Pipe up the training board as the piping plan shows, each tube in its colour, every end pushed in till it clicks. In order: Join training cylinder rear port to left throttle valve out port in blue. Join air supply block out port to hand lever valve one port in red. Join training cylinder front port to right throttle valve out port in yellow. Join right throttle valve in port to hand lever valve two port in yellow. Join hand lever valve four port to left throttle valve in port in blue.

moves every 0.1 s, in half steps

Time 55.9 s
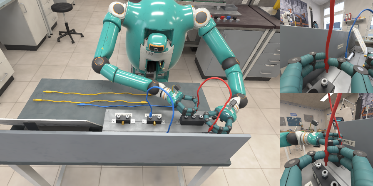C545 R576641369582497442442497418003t500489628i512510630m488510630e459631429 L583638342426498432432504574003t500511628i512492632m488491631e643640455

hold
R499506504498500502500 L508506503501500496500
R495514509495500505500 L515510508501500490500
R495516511495500507500 L515512508500500488500
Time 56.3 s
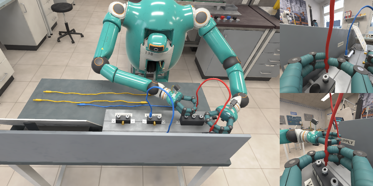C545 R575643371582498442442494419003t500489628i512510630m488510630e458632430 L585640343426502432433507574003t500511628i512492632m488491631e645639456

R497514510495500507500 L511512505501500490500
R502512502 L502512500499500494500
R505514495 L495512497
R509512495 L493512495
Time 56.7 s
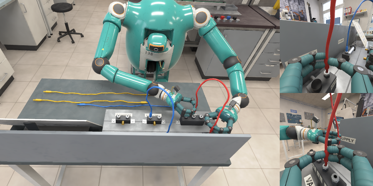C545 R576646371582499442442491419003t500489628i512510630m488510630e459633430 L585642343427504432433509574003t500511628i512492632m488491631e646638456

R510510497 L493510493
R508508497 L495508495
R504508497 L495506497
R504506497 L497506496
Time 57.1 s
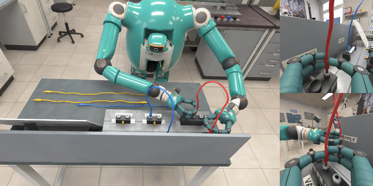C545 R577647370582499442442491419003t500489628i512510630m488510630e461635431 L584644342427504432433510573003t500511628i512492632m488491631e644639455

R506504497 L495506497
R502506500 L498508500
R498508500 L500508502
R498508500
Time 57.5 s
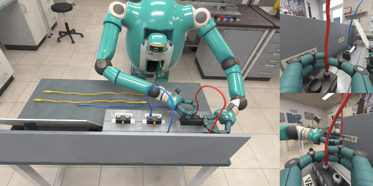C545 R577648370582498442442491419003t500489628i512510630m488510630e461636432 L584645342426504432433510574003t500511628i512491632m488491631e643640455

hold
L500504500
hold
hold
